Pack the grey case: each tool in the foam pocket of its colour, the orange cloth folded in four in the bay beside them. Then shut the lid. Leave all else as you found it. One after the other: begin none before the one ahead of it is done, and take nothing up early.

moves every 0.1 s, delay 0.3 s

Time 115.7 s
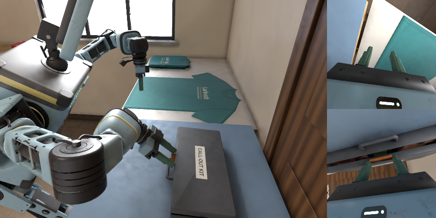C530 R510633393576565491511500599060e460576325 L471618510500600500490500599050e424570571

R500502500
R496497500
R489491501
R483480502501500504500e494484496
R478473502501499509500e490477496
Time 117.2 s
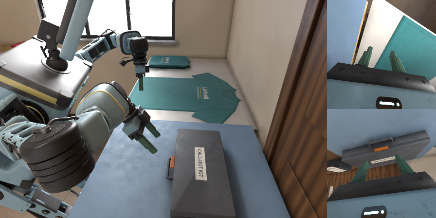C530 R495617395561579494510500599074e455565322 L472618510500600500490500599050e424570571

hold
hold
hold
hold
hold
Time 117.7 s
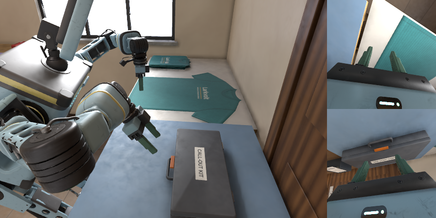C530 R495618395561579494510500599074e455565322 L472618510500600500490500599050e424569571

hold
hold
hold
hold
hold
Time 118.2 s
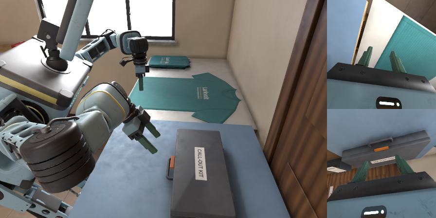C530 R495618395561579494510500599074e455565322 L472618510500600500490500599050e424569571

done
